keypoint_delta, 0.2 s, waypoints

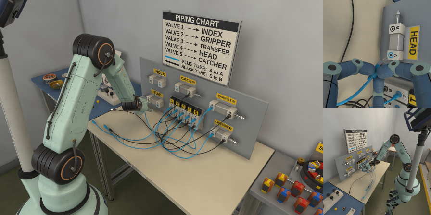R -99 665 1010, 17 61 77, 79 -55 26, 7, tips 0 -13 133, 7 4 130, -11 9 133. Base. Camera 799, 0 55 84, 100 0 0

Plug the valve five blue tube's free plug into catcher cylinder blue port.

R501481492539492497527498489t500505497i499499499m505495496 B500500500
